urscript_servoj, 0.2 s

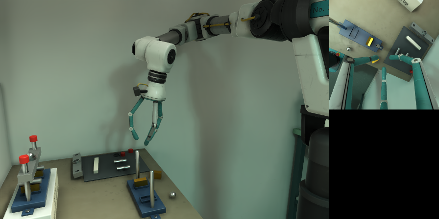R joints 6 95 -22 126 -108 69 -50, 358 -404 143, 18 -11 -98, -2 -99 11, 39, tips 0 -26 199, 22 13 199, -22 13 199. Torso joints 440. Base. Camera 582 363 416, -36 -91 -21, -93 36 0
servoj([0.0997, 1.6562, -0.3860, 2.1938, -1.8904, 1.2107, -0.8746])
rq_move(199)
set_thumb([0.000, -0.026, 0.199])
set_index([0.022, 0.013, 0.199])
set_middle([-0.022, 0.013, 0.199])
set_torso([0.440])
set_base([0.000, 0.000, 0.0000])

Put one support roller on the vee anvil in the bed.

servoj([0.0553, 1.7237, -0.4788, 2.0875, -1.9262, 1.0227, -0.9358])
